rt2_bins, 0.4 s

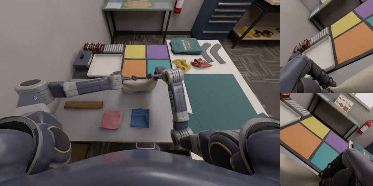R 521 -111 1002, 13 8 -99, 99 7 14, 0, tips 15 42 126, 26 49 125, 5 49 126, -10 43 56, -22 41 51. L 523 138 958, 13 3 -99, -97 -21 -14, 0, tips 16 -38 125, 26 -49 125, 8 -49 126, -10 -43 56, -22 -42 51. Base. Head 0 60. Camera 101 1 1531, 50 0 -87, 0 -100 0

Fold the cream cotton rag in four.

0 106 128 114 128 128 128 255 128 128 128 128 128 128 128 128 128 128 128 128 128 128 128 107 128 114 128 128 128 255 128 128 128 128 128 128 128 128 128 128 128 128 128 128 128 128 128 128 128 128
